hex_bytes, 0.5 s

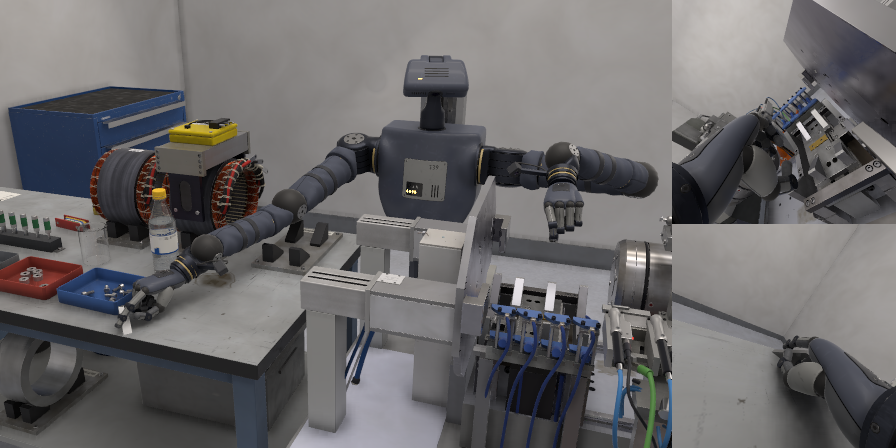R -414 682 1176, -29 86 -41, -67 -49 -56, 0, tips 33 78 95, 29 110 121, 5 40 63, -10 37 59, -22 38 55. L 451 500 1198, -2 92 -40, 34 39 86, 13, tips 18 -27 106, 17 -67 108, 6 -43 74, -10 -40 66, -22 -40 59. Camera 668, 0 36 93, 100 0 0

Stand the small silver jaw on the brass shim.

7EF7927CA92580A82CFFF800800800800800800800800800800800800800800800800800800800800800DD4800800800800800800800800800800800800800800800
